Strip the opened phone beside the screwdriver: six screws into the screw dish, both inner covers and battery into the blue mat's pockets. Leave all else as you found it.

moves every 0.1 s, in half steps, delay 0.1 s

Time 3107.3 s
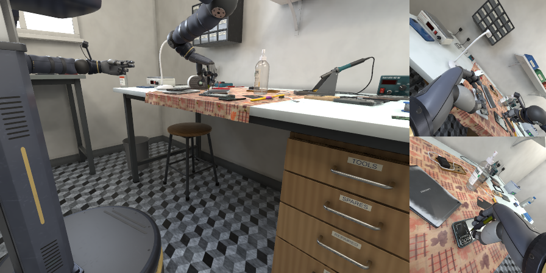C517 R502508492516599501599484498008t515536624i524559626m506558626r490540566l479539560e511446426 L403486529597500475475500403035t515478624i524428625m506428625r490460566l478461559e312483448

Rt502516494i498490496m499492496l501500497
Rr500500497l501500497
Ri498490497r500500497
Rt501515494l501500497
R501510498i498489496r500500497
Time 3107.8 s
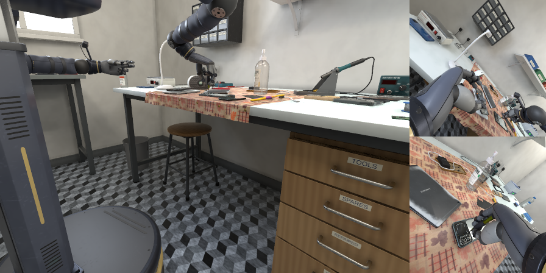C517 R502508492516599501599484498003t515538623i524558625m505554624r491540561l479539556e511446426 L403486529597500475475500403035t515478624i524428625m506428625r490460566l478461559e312483448

R502514497l500500498
R502516497r499500497l500500498
R501516498499498502500
R501516498499496502500
R502516497499492502500m501496499r500501499l500501499
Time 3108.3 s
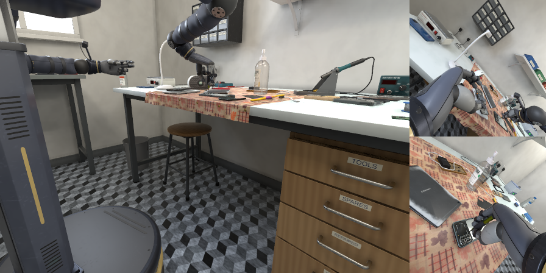C517 R502508492516599502599484499002t515538623i524557625m505554623r490539558l479539553e511446425 L403486529597500475475500403035t515478624i524428625m506428625r490460566l478461559e312483448

R500516496497486501500
R500516496497482501500
R502516497499478502500r500502499l500501499
R502516497499476502500
R503516495499476502500
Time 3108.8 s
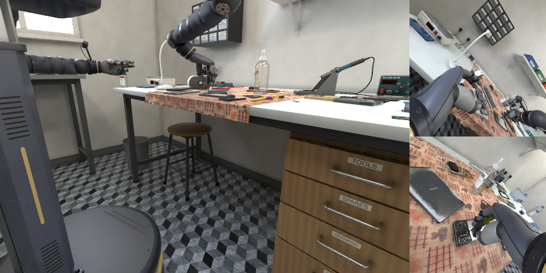C517 R502508492516599504598484514002t515538623i524557625m506554624r490541557l478541552e514445422 L403486529597500475475500403035t515478624i524428625m506428625r490460566l478461559e312483448

R500516496499476502500
R500516496496476502500i497489496m500497498r499501499l500501500
R502516497496476502500e514488483
R502516497499476502500e515488481
R500516496499476502500e513492480
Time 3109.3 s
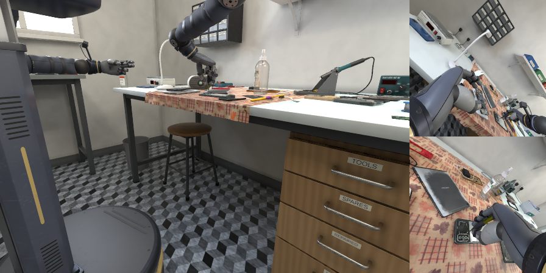C517 R502508491514599507592484536002t515538623i524558626m506554624r490543556l478542551e518442417 L403486529597500475475500403035t515478624i524428625m506428625r490460566l478461559e312483448

R500516496497476501500
R502516497497476501500
R502516497499476502500
R503516495499476502500
R503516495498476503500
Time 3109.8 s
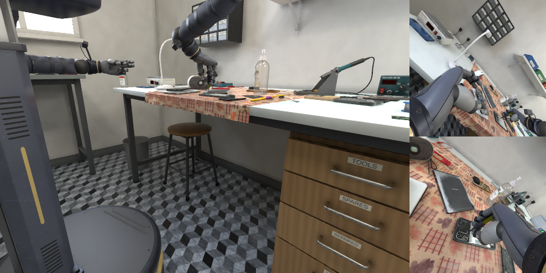C517 R502508491513599511582483555002t515538623i524558626m506554624r490543556l478542551e522439411 L403486529597500475475500403035t515478624i524428625m506428625r490460566l478461559e312483448

R502516497496476502500
R500516496497476501500
R500516496499476502500e509490479
R502516497499476502500e509486482
R502516497497476501500
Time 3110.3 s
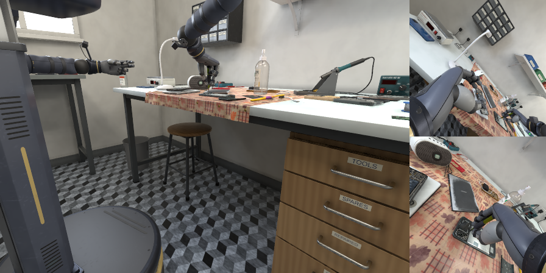C517 R503508491510599513567484572002t515539623i524558626m506554624r490543556l478542551e525436405 L403486529597500475475500403035t515478624i524428625m506428625r490460566l478461559e312483448

R502516497497476501500
R502516497499476502500i498487495m500497499
R502516497499476502500
R502516497497476501500
R502516497496476502500
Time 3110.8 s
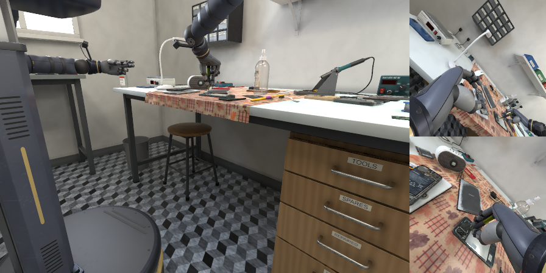C517 R503508491508599515549483585002t515538623i525557625m506554624r490543556l478542551e527432400 L403486529597500475475500403035t515478624i524428625m506428625r490460566l478461559e312483448

R502516497498476503500
R502516497499476502500
R502516497497476501500
R502516497497476501500e503488495
R502516497499476502500t503515495e503484499
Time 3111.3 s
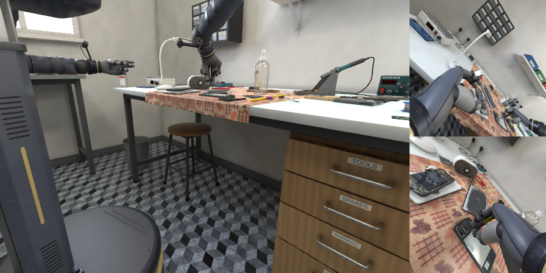C517 R503508491504599516529484594002t514539623i525556625m506555624r490543556l478542551e528429396 L403486529597500475475500403035t515478624i524428625m506428625r490460566l478461559e312483448

R504516498499476502500e503486499
R502514497497478501500e502490501
R501514498497480501500
R503512499497484501500
R501512498497490501500
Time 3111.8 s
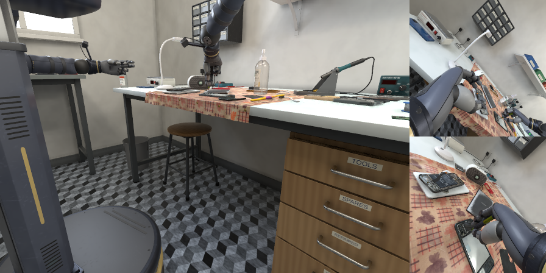C517 R503508491501599516509484598002t514538623i525556625m506555624r490543556l478542551e529424396 L403486529597500475475500403035t515478624i524428625m506428625r490460566l478461559e312483448

R501512498499494502500t504514495
hold
hold
hold
R500510500t502507498i498495498m500498500
R500508500t499500500i500499500m500499500
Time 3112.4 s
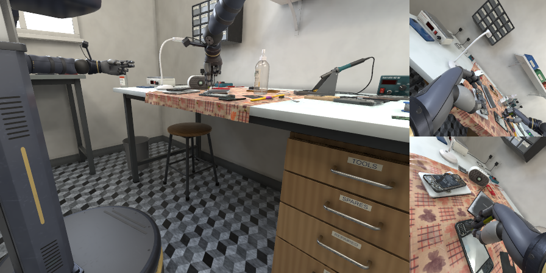C517 R503508491500599516505484599002t515538624i525556625m506555624r490543556l478542551e530423396 L403486529597500475475500403035t515478624i524428625m506428625r490460566l478461559e312483448

Rt500499500i500502500m500502500
R500508500497504501500t500498500i500503500m500503500
R498506499497518501500t500497500i500504500m500505500
R498506499500536500500t501492500i500508500m500509500r500499502l500499501
R497508498500558500500i499507500m500510500r501497503l501498505
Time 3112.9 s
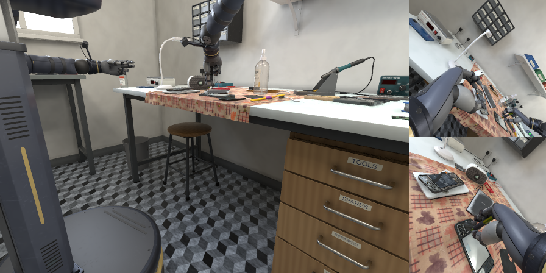C517 R503508491501599515514485598010t514535624i525560625m506559625r490543556l478542551e529424396 L403486529597500475475500403035t515478624i524428625m506428625r490460566l478461559e312483448

R496508500500574500500i499504500m500507501r500498506l500499503e484544535
R494508501500578500500i499501500m500502501r500499504l501498504
R496508502500580500500l501498503
R496508502498580499500r500500502e466544571
R496508502497580501500r500500502l500500502e460538577
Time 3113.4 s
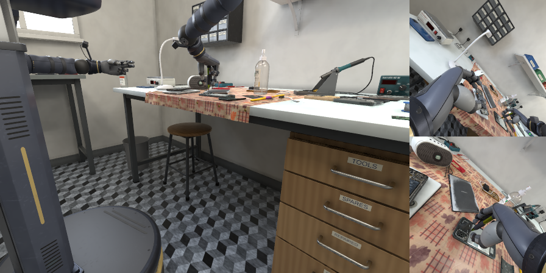C517 R503508491510599512574484566023t515528624i524566625m506566625r490540562l479539557e525435405 L403486529597500475475500403035t515478624i524428625m506428625r490460566l478461559e312483448

R498506503497580501500r500500502l500500502e455538573
R498508503498578499500r500500502
R498508503498564499500r500500502l501500501
R499506502498548499500r500500502
R500506500500528500500
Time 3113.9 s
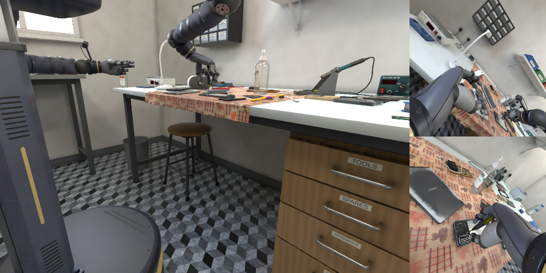C517 R502508492515599502599485506023t515528624i524566625m506566625r490540565l479538559e514445423 L403486529597500476476500403035t515478624i524428625m506428625r490460566l478461559e312483448

hold
hold
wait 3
Rt500503501i500495500m500495500
hold
Rt500504500i500494500m500495500
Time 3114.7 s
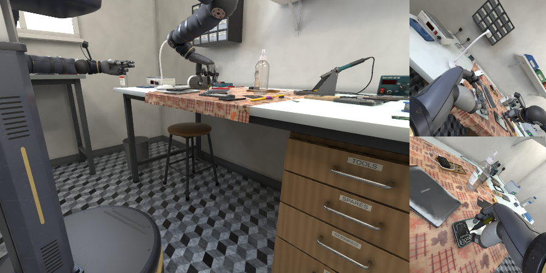C517 R502508492516599501599484498021t515529624i524565626m506565626r490540566l479539559e511447425 L403486529597500475475500403035t515478624i524428625m506428625r490460566l478461559e312483448

Rt500506500i500494500m500494500
Ri500495500m500495500
Rt500505500i499499500m500496500
Rt500502499i499497499m500498499
Rt500506498i499495498m500496498r500500499l500501499
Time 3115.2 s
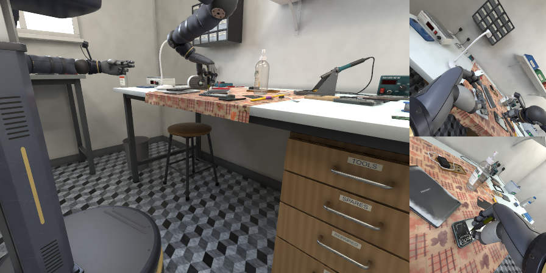C517 R502508492516599501599484498007t515536625i524559626m506558626r490540566l479539559e511447425 L403486529597500475475500403035t515478624i524428625m506428625r490460566l478461559e312483448

R501508498t501512495i499491497m500494496r500500497l500500498
Rt501516494i498490497m499492496l501500497
Ri498491497r500500497l501501497
R501510498t501515494i497490496m499493497r500500497l501501497
R501514498t502516494r500500497
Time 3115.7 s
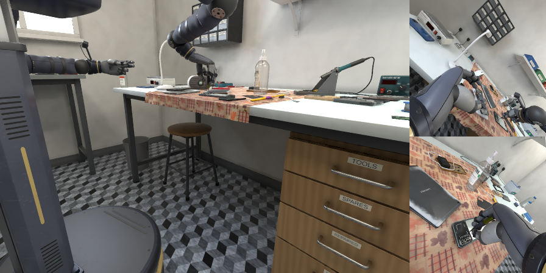C517 R502508492516599502599484498003t515538623i524557626m506555624r490540563l479539556e511447425 L403486529597500475475500403035t515478624i524428625m506428625r490460566l478461559e312483448

Rr500500497l500500498
R502516497497498501500r500501497l500500498
R502516497497496501500e503498499
R500516496499492502500i498489496m501495498r500501498l500501498e506496494
R500516496499486502500
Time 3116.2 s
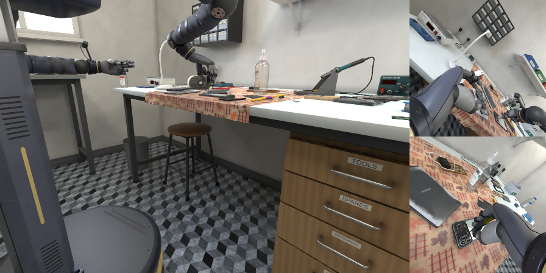C517 R502508492516599502599484500002t515538624i524557625m505554624r490541558l479540553e512446425 L403486529597500475475500403035t515478624i524428625m506428625r490460566l478461559e312483448

R502516494497482501500
R502516497496478502500t501516494r499501499l500501499
R502516497498476503500
R503516495499476502500
R500516496499476502500r500502499
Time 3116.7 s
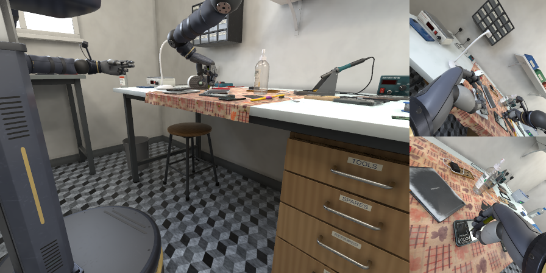C517 R502508492515599504597484517002t516538624i524557625m506555624r490542557l478541551e515444421 L403486529597500475475500403035t515478624i524428625m506428625r490460566l478461559e312483448

R502516497497476501500
R502516497497476501500
R500516496499476502500e515488481
R502516497499476502500
R502516497497476501500
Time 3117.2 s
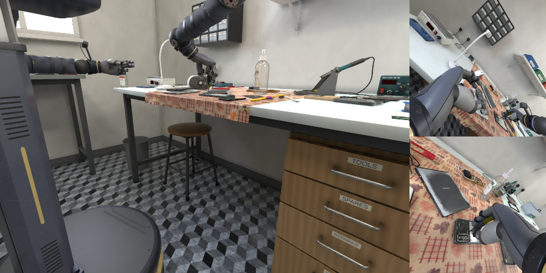C517 R502508491514599508591484538002t516538624i524557625m506555624r490543556l478542551e519441416 L403486529597500475475500403035t515478624i524428625m506428625r490460566l478461559e312483448

R502516497497476501500
R503516495499476502500
R503516495499476502500
R502516497499476502500
R502516497497476501500
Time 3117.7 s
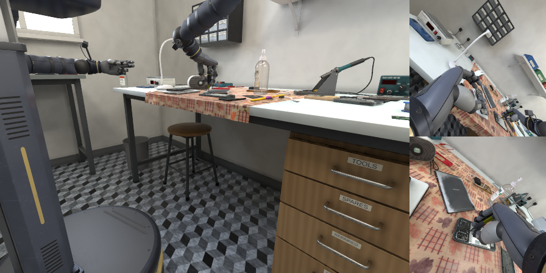C517 R502508491513599511580483557002t516538624i524557625m506555624r490543556l478542551e522438410 L403486529597500475475500403035t515478624i524428625m506428625r490460566l478461559e312483448

R502516497497476501500
R503516495497476501500e510486480
R503516495499476502500m499496498
R502516497499476502500
R502516497496476502500
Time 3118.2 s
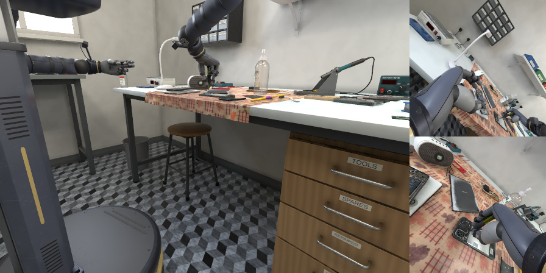C517 R503508491510599513565483574002t516538624i524557625m506555624r490543556l478542551e525434404 L403486529597500475475500403035t515478624i524428625m506428625r490460566l478461559e312483448

R505516496497476501500
R505516496499478502500
R503516495497478501500
R505516496497476501500
R505516496497476501500
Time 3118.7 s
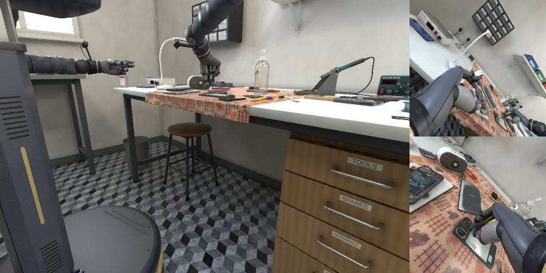C517 R503508491507599515547484587002t515539623i524557625m505555624r490543556l478542551e527432399 L403486529597500475475500403035t515478624i524428625m506428625r490460566l478461559e312483448

R505516496497476501500
R505516496499476502500e503486495
R505516496499476502500e503486495
R504516498497478501500
R504514498497478501500
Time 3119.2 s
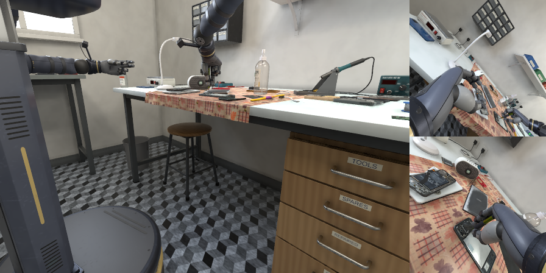C517 R503508491503599516526484595002t515539623i524557625m505555624r490543556l478542551e529427396 L403486529597500475475500403035t515478624i524428625m506428625r490460566l478461559e312483448

R504514498497478501500
R504512498497480501500
R504512498498484499500
R503512499500490500500t502515494i497488495m501496499
R503510499499494502500
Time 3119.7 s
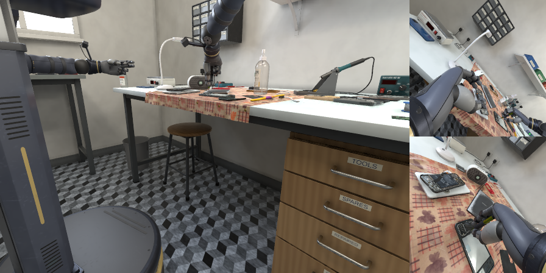C517 R503508491501599516507484598002t515539623i524557625m505555624r490543556l478542551e529424396 L403486529597500475475500403035t515478624i524428625m506428625r490460566l478461559e312483448

hold
hold
hold
R501510498t501512496i498491497m500497499
R501508498t500504499i499497499m500499500
R501506498t500499500i500501500m500501500
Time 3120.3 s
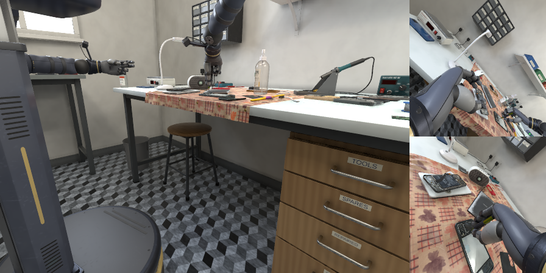C517 R503508491500599516505484599003t515538624i524556625m506555625r490543556l478542551e530423396 L403486529597500475475500403035t515478624i524428625m506428625r490460566l478461559e312483448

R500506500498504499500t500498500i500502500m500502500
R500506500498520499500t500497500i500503500m500504500
R498506499499538502500t500496500i500504500m500505500
R497506498499556502500t500492500i499507499m500510500r500498503l500499504e490538515
R496508500500572500500t500494500m500507500r500499503l500499503
